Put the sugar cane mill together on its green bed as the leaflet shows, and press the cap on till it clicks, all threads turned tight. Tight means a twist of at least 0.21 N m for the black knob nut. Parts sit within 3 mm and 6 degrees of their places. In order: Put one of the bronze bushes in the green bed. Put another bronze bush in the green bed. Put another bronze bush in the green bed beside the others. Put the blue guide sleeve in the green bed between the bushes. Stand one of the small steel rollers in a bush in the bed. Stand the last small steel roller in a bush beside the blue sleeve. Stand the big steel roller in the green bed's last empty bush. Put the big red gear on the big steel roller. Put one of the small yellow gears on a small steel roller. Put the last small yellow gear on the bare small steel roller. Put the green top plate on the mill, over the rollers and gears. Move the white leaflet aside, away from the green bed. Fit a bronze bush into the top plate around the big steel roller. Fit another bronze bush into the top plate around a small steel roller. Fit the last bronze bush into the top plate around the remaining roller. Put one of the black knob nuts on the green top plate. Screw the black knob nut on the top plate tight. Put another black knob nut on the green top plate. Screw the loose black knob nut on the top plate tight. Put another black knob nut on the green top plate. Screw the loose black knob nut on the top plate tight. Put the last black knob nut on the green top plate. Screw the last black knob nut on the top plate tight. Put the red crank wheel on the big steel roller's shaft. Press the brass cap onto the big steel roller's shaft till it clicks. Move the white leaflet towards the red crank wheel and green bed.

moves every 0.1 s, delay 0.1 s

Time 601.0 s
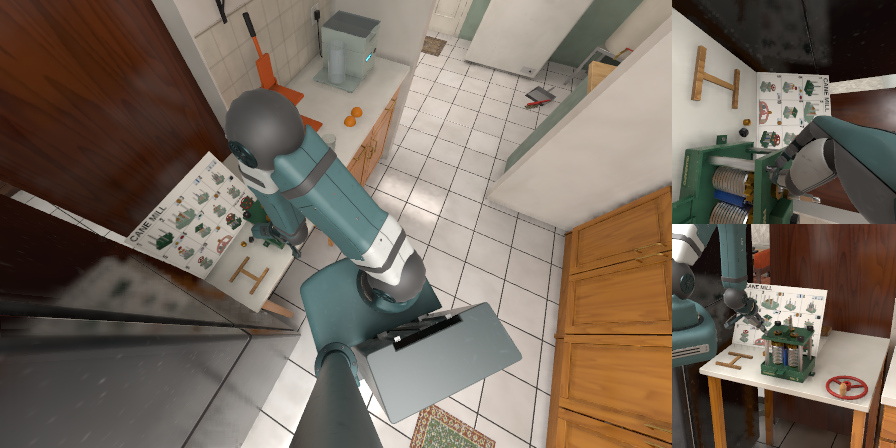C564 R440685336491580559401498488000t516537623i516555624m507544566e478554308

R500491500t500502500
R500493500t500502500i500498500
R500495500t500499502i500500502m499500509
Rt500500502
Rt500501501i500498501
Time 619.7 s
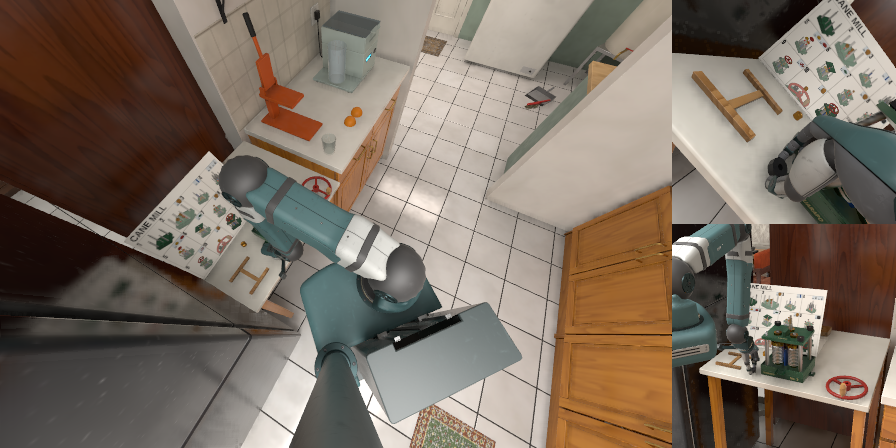C564 R437729322501600508407498538014t515526624i515567625m506543574e458589314

Rt500501500i500498500
Rt500505498i501495498m500500499
Rt500509497i501490497m500500497
Rt501511497i502489497
Rm500500497
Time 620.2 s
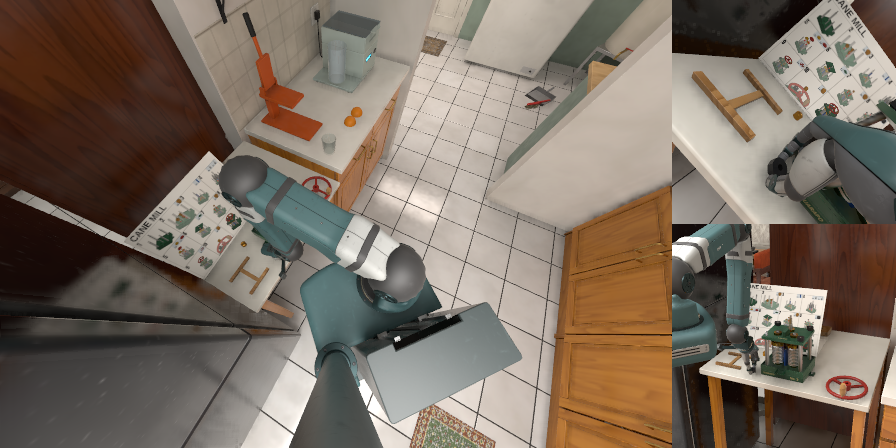C564 R437729322501600508407498538012t515528624i516565625m506544573e458589314

Rt500511497m500500497
Ri501490497m500500497
Rt501511498m500500497
hold
Rm500500497
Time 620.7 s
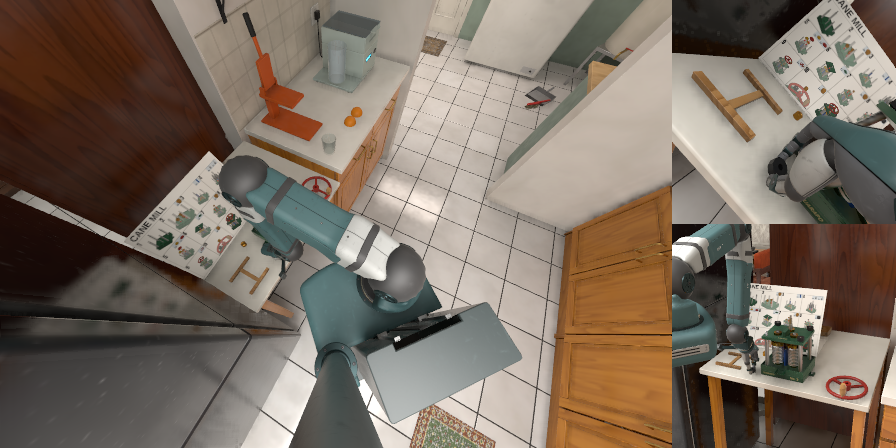C564 R437729322501600508407498538011t515528624i516565625m506544568e458589314

hold
hold
R500491500m500500497
R500481500
R499469501
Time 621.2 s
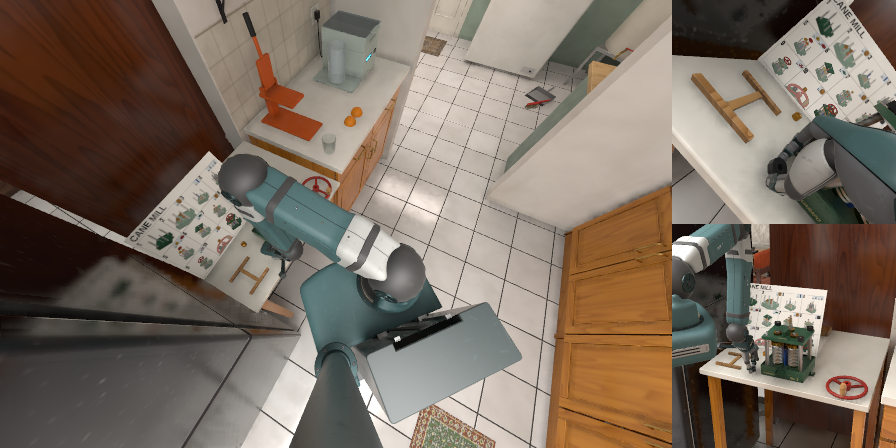C564 R437725322500600508407498538011t516528624i516565625m507544564e459585313

R499460502m500501499
R498453503
R498449503500501500500
R499448503
R499448505500501501500
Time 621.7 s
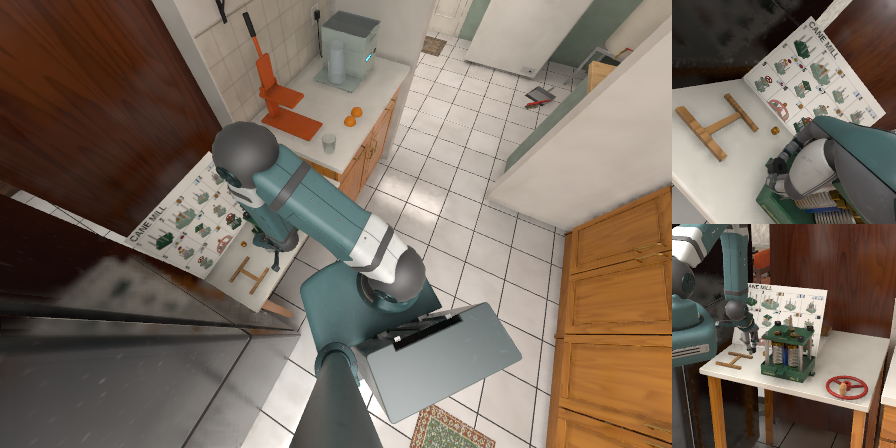C564 R436704323500600508408497538011t516528624i516565625m507545563e467567309

R501450512500503500500
R503453518500505500500
R506463524500506499500
R508474527499507498500
R508487524499506498500
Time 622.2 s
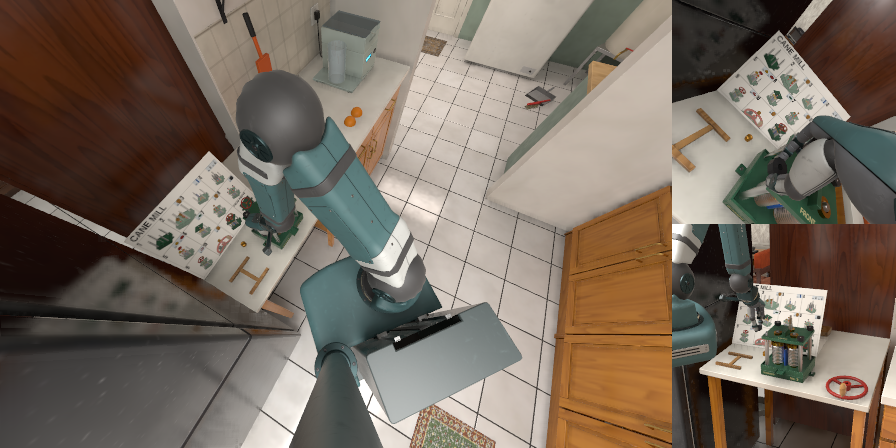C564 R437681331501600508411497545011t516528624i516565625m507545563e485546304

R507498518500504499500
R504505510
R502506504
hold
hold
